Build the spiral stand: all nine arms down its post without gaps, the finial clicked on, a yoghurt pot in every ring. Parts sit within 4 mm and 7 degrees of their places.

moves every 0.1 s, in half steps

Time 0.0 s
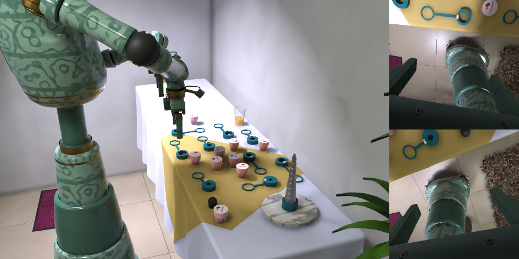C525 R481656581500600500516500401110e462565522 L459649670500600500516500401110e388609662

hold
L502500498500502500500
L512500488498508498500
L527498472495520495500
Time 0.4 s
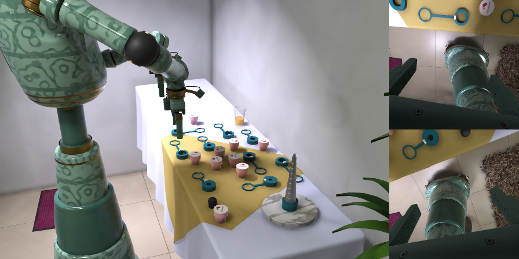C525 R481656581500600500516500401110e462565522 L461649668501600499511499401110e389609662

L542498453492534491500e521496523
L551500435490546488500e529494533
L553504423490556488500e536490540
L547510416490564488500e543486545
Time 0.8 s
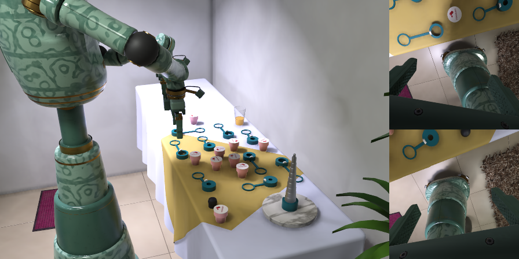C525 R481656582500600500516500401110e462565522 L471650653507599491475493403110e395608668

L536520420490570490500e549480552
L521532431491572494500e550474558
L509546453493570495500e550468560
L499558482498566498500e548464562
